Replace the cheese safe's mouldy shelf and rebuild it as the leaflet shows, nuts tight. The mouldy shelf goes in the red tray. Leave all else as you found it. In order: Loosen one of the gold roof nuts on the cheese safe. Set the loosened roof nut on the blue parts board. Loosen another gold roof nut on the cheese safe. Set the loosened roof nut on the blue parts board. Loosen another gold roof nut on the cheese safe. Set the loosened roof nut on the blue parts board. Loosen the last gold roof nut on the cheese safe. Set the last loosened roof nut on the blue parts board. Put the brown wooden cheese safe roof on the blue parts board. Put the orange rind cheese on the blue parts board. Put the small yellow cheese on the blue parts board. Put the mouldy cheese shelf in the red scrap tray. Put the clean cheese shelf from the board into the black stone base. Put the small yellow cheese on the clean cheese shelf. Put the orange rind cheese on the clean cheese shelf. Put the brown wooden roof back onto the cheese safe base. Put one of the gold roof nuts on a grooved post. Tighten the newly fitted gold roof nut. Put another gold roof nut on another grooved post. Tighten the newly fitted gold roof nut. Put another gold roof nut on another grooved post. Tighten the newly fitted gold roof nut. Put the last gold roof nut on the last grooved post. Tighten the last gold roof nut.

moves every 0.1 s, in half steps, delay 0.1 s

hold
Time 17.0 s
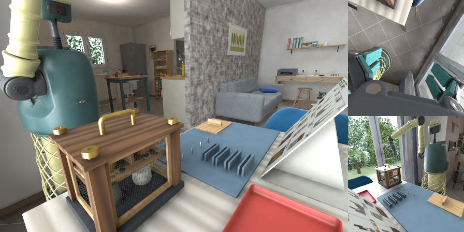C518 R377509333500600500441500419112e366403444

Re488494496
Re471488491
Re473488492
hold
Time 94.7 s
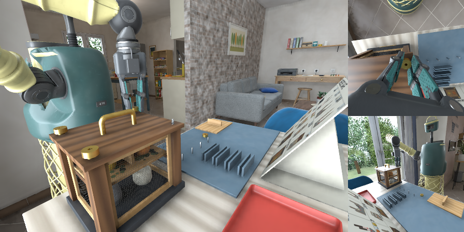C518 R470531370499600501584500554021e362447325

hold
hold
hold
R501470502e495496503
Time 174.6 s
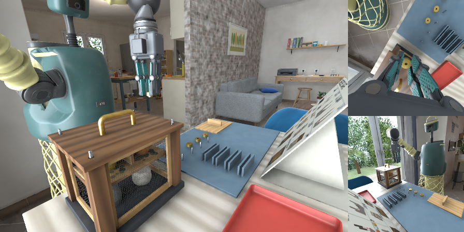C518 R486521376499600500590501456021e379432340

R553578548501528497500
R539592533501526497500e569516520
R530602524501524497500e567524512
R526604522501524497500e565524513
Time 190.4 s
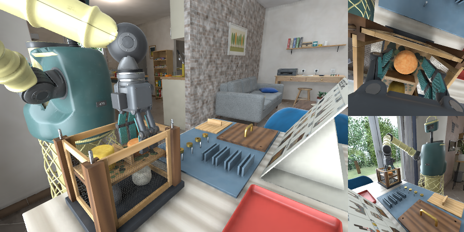C518 R475551348500600500575500434074e367444328

R498502501
hold
hold
hold
R500498500500498500475
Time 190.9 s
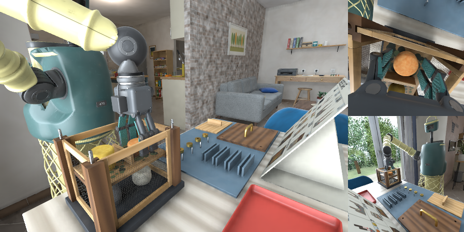C518 R475552348500600500575500434074e367445327

hold
R501500502500500500500
hold
hold
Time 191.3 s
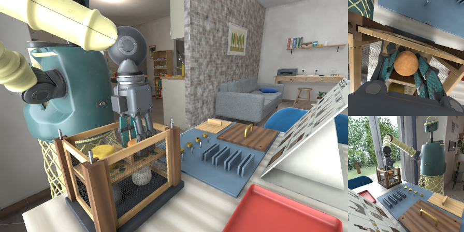C518 R475552348500600500576500435053e367445327

hold
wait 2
R498472501
R498440501
R499410503e474478510
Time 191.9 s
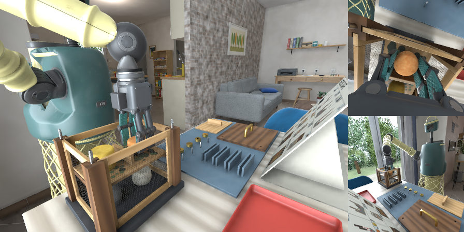C518 R475546348500600500576500435053e365442329

R501402506e477476513
R511414524e494470522
R522438547e519468529
R535466572e542468533
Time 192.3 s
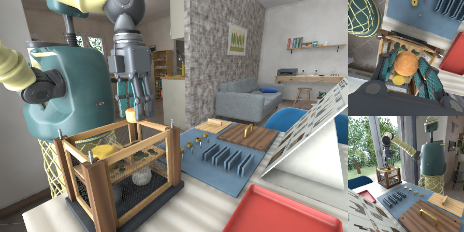C518 R477527353500600500576500435053e363436333

R541490592e559472538
R542504598e565476541
R544508597e567480540
R543514595e568482539
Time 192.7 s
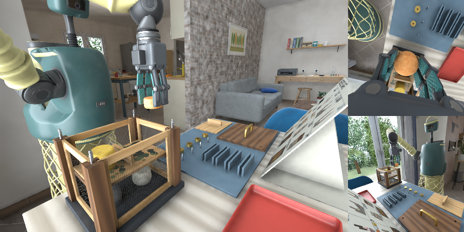C518 R487527373500600499576500435053e377430342

R542526593e571488540
R540540590e574496541
R538550587e575502538
R537558580
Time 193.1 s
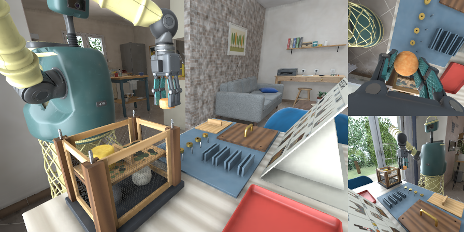C518 R495533391499600499576500435053e390428349

R535564577
R535568577
R535566577e577520541
R535566577e577524541
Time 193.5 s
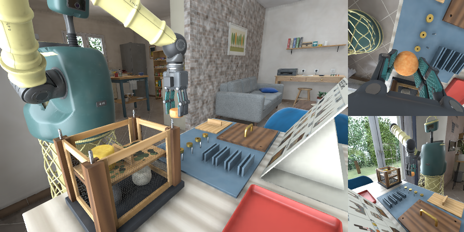C518 R503549410499600500576500435053e411431361

R533568573e576526544
R529578562
R522586547
R513582527
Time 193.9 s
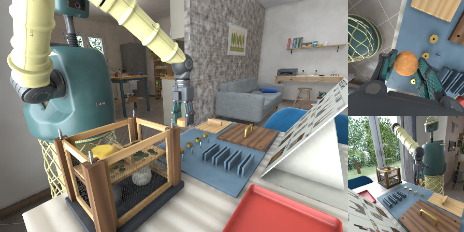C518 R510566424499600500576500435053e428437371

R505568509
R500548500e521524497
R499530498e513518495
R499516498e506508499
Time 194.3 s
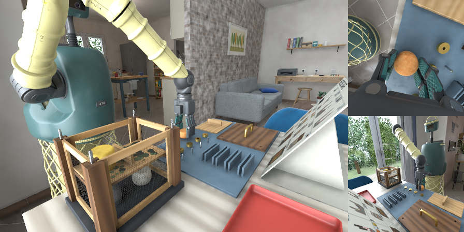C518 R510577425500600500576500435053e434443372

Re500502500
hold
hold
R500504500500500500519
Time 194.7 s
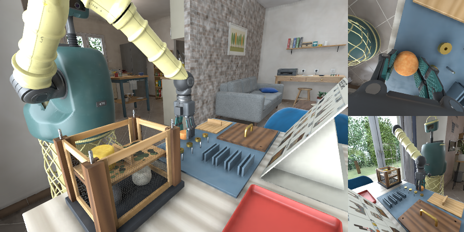C518 R510577425500600500576500435053e434443372

hold
hold
hold
R500494500
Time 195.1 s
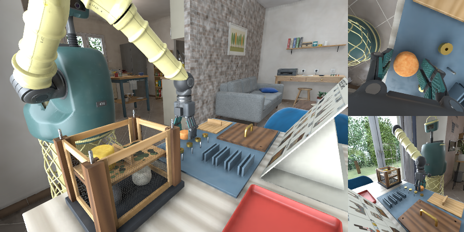C518 R510578425500600500576500435072e434443372

R499470498
R497442495
R488420479
R478414462e435464463
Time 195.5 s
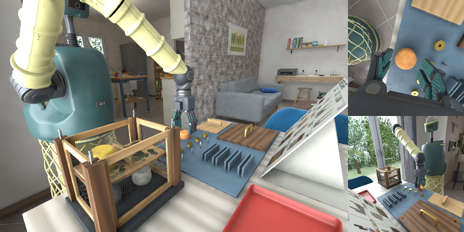C518 R509567423500600500576500435072e427437370

R470420443e427470452
R465428430e422474448
R461432428e420478449
R461432428e419480454
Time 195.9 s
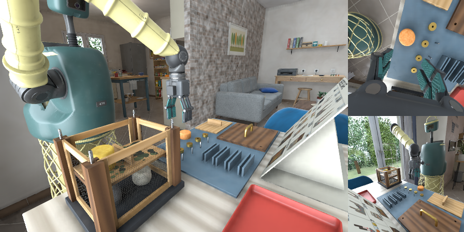C518 R502550409501600500576500435072e410431359

R461432428e418484457
R462432425e418488457
R461436423e420492461
R460442422e420496461
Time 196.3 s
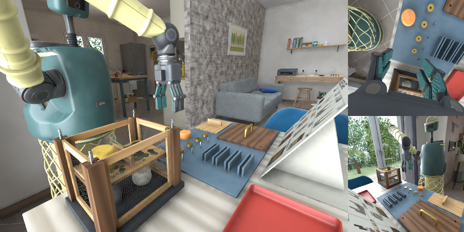C518 R493535392501600501576500435072e391428350

R457454416e422502460
R454466411e422508460
R452478408e424516460
R451490406e426520459
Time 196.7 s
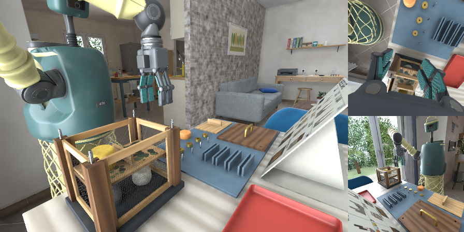C518 R483527373501600501576500435072e373431340

R451496406e429524460
R451500406e432528463
R450500404e432530465
R450500404e434530469
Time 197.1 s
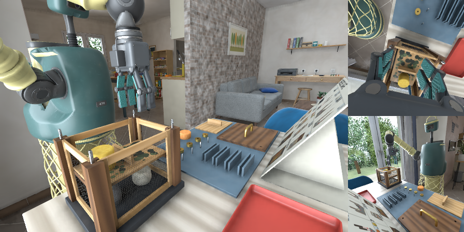C518 R472527353501600501576500435072e357437332

R451500406e437532471
R456500410e441532474
R463500427e454526480
R472500447e468518488
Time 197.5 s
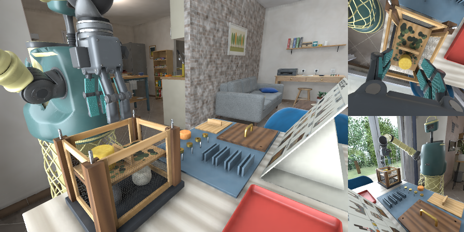C518 R462527334501600501576500435072e344444326

R486500471e484508496
Re497502499
R500500500
hold
